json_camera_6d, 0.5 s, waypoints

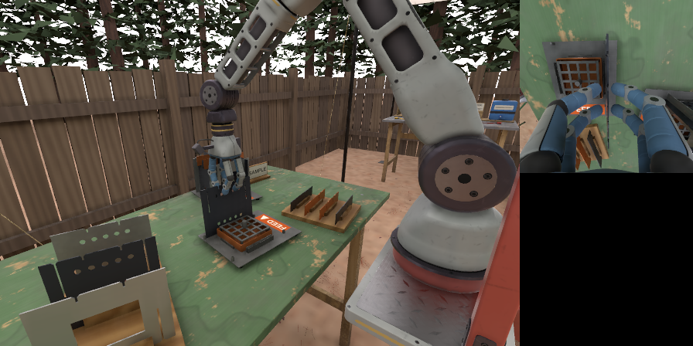R -93 40 741, 4 96 29, -68 -19 71, 13, tips 18 -14 146, 18 15 146, -18 14 146, -18 -14 146. Camera 414, -2 -95 -32
{"arm": {"position": [-0.093, 0.040, 0.741], "rotation": [-0.735, 0.222, -0.640, -0.676, -0.186, 0.713], "gripper": 0.013, "thumb": [0.018, -0.014, 0.146], "index": [0.018, 0.015, 0.146], "middle": [-0.018, 0.014, 0.146], "ring": [-0.018, -0.014, 0.146]}}

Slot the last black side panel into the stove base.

{"arm": {"position": [-0.094, 0.015, 0.733], "rotation": [-0.735, 0.222, -0.640, -0.676, -0.186, 0.713], "gripper": 0.021, "thumb": [0.018, -0.019, 0.146], "index": [0.018, 0.018, 0.146], "middle": [-0.018, 0.019, 0.146], "ring": [-0.018, -0.018, 0.146]}}
